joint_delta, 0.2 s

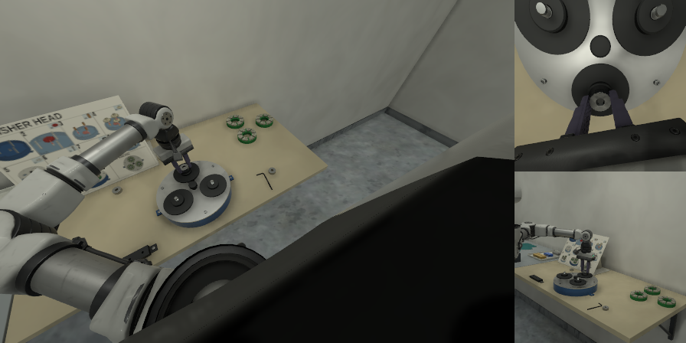R joints -55 95 91 105 85 88 112, 733 17 97, 0 0 -100, -31 95 0, 30. Torso joints 618. Base. Camera 236 -35 602, 54 -29 -79, -47 -88 0

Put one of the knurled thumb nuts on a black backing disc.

R500493497500505504775470 B500500500
